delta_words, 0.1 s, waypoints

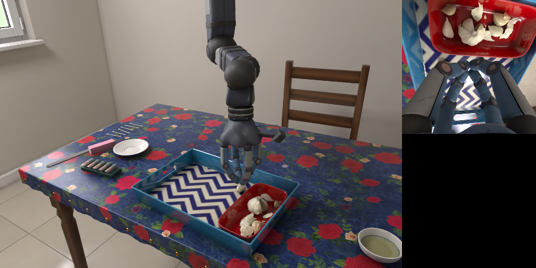R 80 428 650, 0 99 -17, -97 -4 -25, 3, tips 0 -9 148, 11 1 148, 0 10 147, -11 0 148. Base. Camera 1263, -2 42 91, 100 5 0

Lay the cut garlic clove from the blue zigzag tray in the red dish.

R right 1 down 2 away 15 tipaway 1 cw 3 tipright 1 open 24t500482501i514500499m500514500r487500500 B500500500
